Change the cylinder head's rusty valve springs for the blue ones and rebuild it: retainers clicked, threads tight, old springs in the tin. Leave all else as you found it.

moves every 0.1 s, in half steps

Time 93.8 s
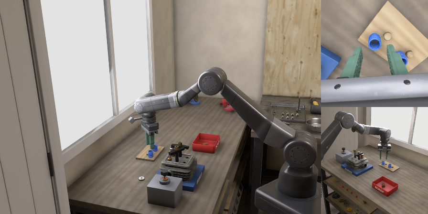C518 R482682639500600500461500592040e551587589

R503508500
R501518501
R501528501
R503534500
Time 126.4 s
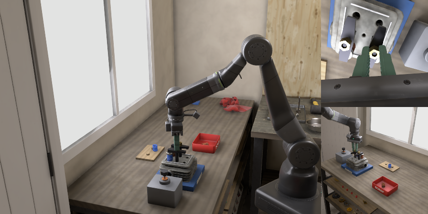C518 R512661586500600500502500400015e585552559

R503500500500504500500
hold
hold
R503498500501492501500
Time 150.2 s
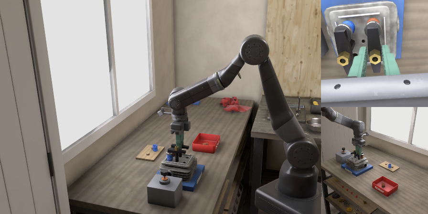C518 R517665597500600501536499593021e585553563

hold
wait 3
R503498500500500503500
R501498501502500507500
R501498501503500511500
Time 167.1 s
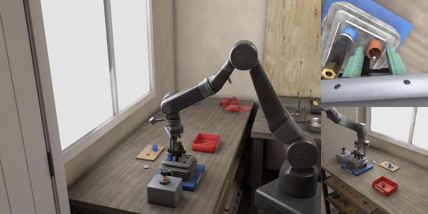C518 R509671601500600501481499598037e576558566

hold
hold
hold
hold
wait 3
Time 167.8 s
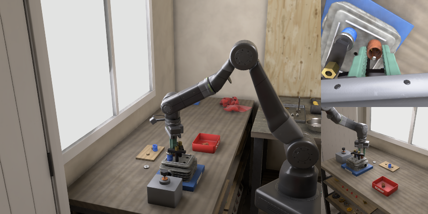C518 R509671601500600500481500598025e576558566

R503486500
R503472500
R503456500
R503444500
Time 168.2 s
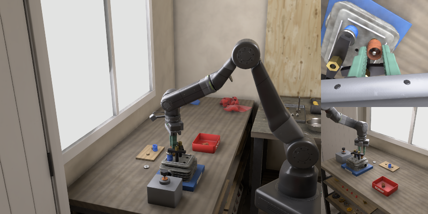C518 R509667601500600500481500598025e579556566

R503428503
R507422507
R518440522
R532470539
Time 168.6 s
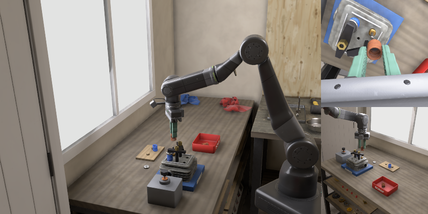C518 R511651603499600500481500598025e585553565

R547500561
R558520576
R564528584
R565528587
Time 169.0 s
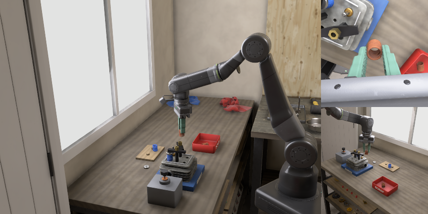C518 R522654618499600499480500598025e589552571

R566528585
R564528584501500499500
R564528584
R563530586
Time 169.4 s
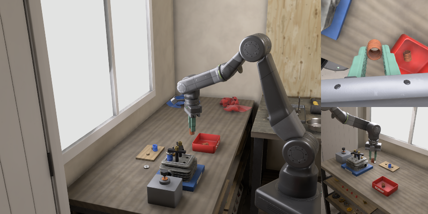C518 R534660635500600500480500598025e590554580

R566528585
R564528584
R564528584
R563528583
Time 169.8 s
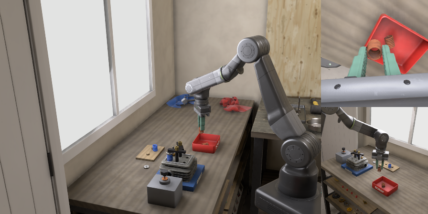C518 R547667653500600499480500598025e591557592

R558524579
R554522569
R538516550
R524510530
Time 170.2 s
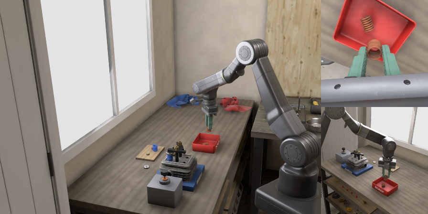C518 R560673671500600500480500598025e593562602

R511502512
hold
hold
hold
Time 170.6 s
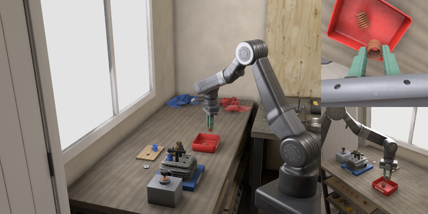C518 R561673673500600500481500598025e593562603

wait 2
R500500497
hold
R500498497
R500498497
hold
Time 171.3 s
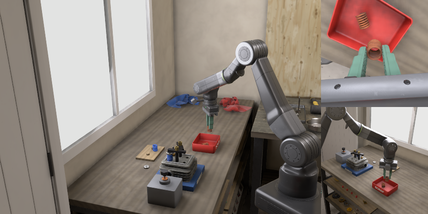C518 R561673672500600500481500598025e593562603

hold
R501512496
R504528493
R502552491
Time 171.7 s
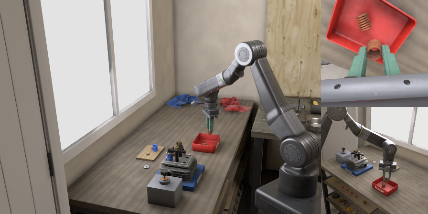C518 R561676672500600500481500598025e592563603

R501568493
R501566496
R501550499
R501536499
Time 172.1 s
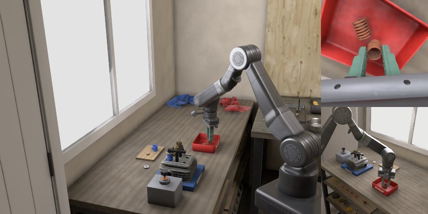C518 R561691671500600500481500598025e588568608

R503524497500500500512
R501510499
hold
hold
hold
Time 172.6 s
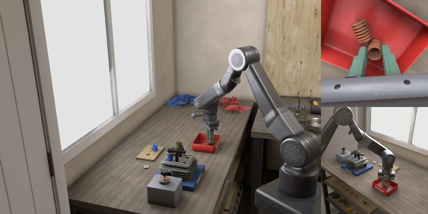C518 R561693671500600500481500598025e587570610

hold
hold
R501500499
hold
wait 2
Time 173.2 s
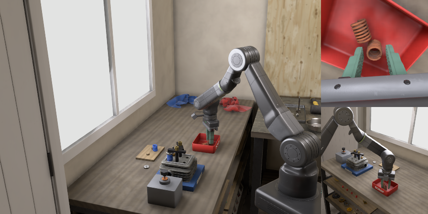C518 R561693671500600500481500598037e587570610

R501486499501500501503
R501472499
R497452497
R490440496
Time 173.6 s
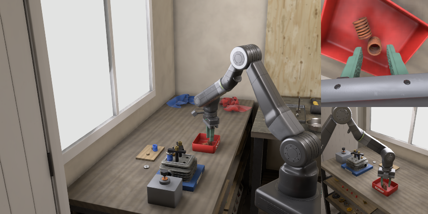C518 R561688671500600500481500598040e589567607

R470448492
R448466489
R423484485
R407496481
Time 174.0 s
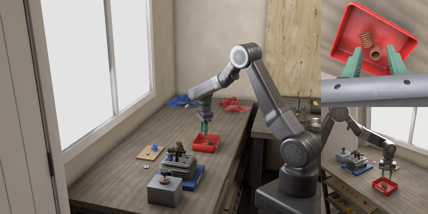C518 R553680669500600500481500598040e586566603

R400502478
R400502478
R401502479
R400502480
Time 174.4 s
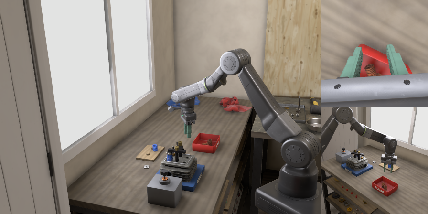C518 R528680664500600500480500598040e575572601

R400502480
R401502479
R403502480
R403502480
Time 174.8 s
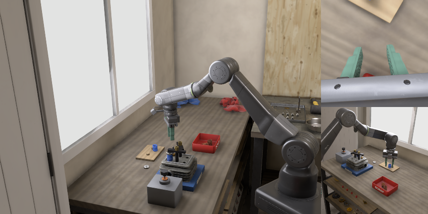C518 R506681660500600500481500598040e563581600

R410502481
R424502483
R446500489
R468500493
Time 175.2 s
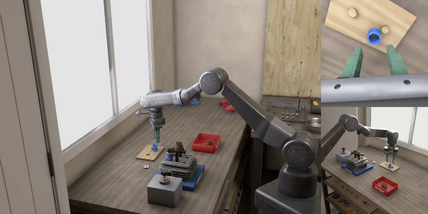C518 R489682657500600500480500598040e554591599

R487498497
hold
hold
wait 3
R504498501
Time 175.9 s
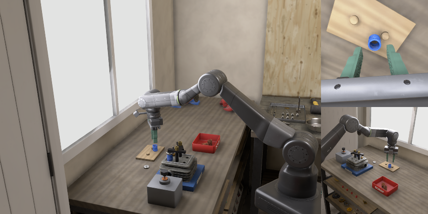C518 R487682656500600500480500598040e553592598

hold
hold
R503496500
hold
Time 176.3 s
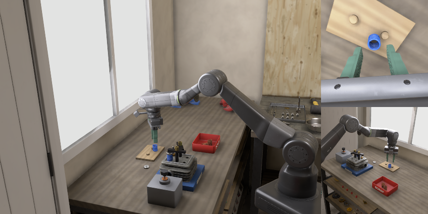C518 R487682657500600500480500598040e553592598

R503500500
R503508500
R503518500
R503526500
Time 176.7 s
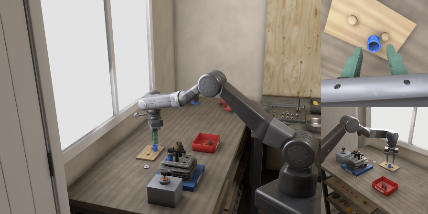C518 R487685657500600500481500598040e553593599

R503532500
R503530500
R504522498
R504510498
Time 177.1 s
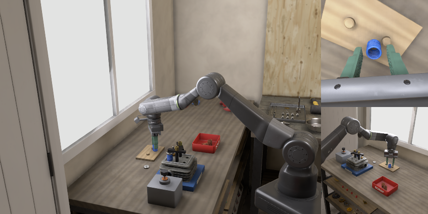C518 R487691657500600500481500598040e551595600

hold
hold
R501498499500500500460
hold
hold
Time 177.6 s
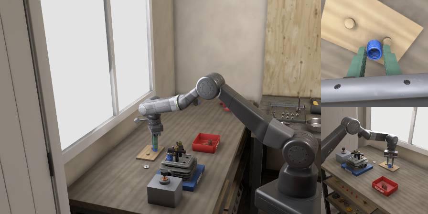C518 R487691657500600500481500598028e551596600

hold
hold
hold
R503486500
R503472500
